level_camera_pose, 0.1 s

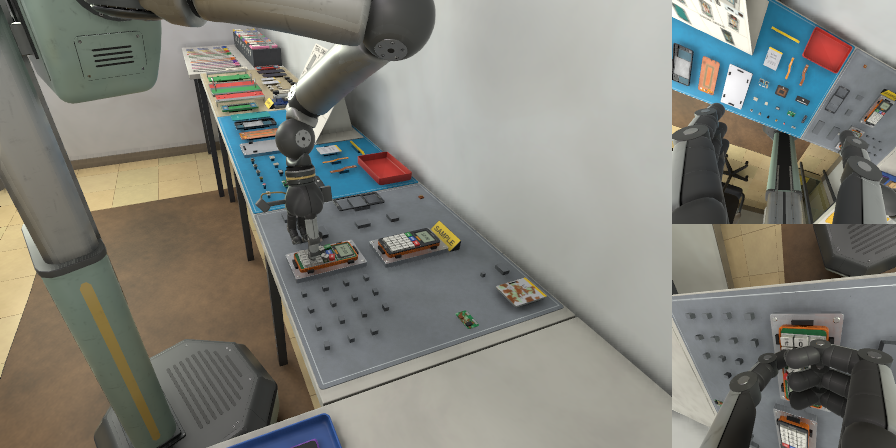R -49 508 647, 12 94 -31, -33 34 88, 0, tips 0 0 145, 23 11 108, 0 11 108, -23 11 108. L -58 127 1158, 0 100 0, 65 0 -76, 126, tips 0 76 145, 23 -74 147, 0 -74 147, -23 -74 147. Base. Camera 557, 0 56 83, 100 0 0
R488627412512594469467534588000t500500500i500500500m500500500r500500500 L486532540500600500565500424126t500500500i500500500m500500500r500500500 B500500500

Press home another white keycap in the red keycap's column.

R487630412t500500501 L485532539500600500565500424126
